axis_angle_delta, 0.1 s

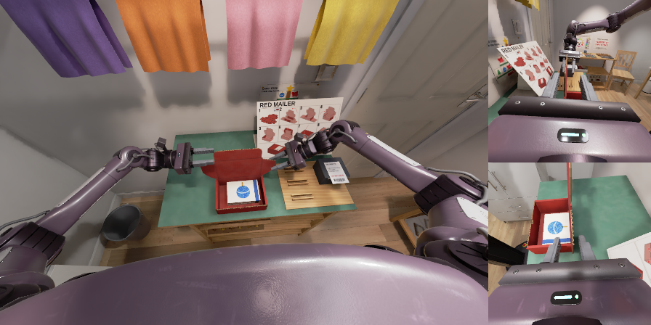R 492 -161 1013, 1 81 -59, 100 0 3, 36. L 488 85 1102, 1 -100 0, -100 -1 -2, 40. Base. Head -5 56. Camera 127 -6 1587, 55 -5 -83, -9 -100 0

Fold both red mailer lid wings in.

right position: 0.1 1.1 -0.8; rotation: -0.15 -0.31 -0.94 0.1; gripper: 3.6
left position: 0.0 -1.1 0.0; rotation: 0.21 0.39 0.90 0.1
base: 0.0 0.0 0.0
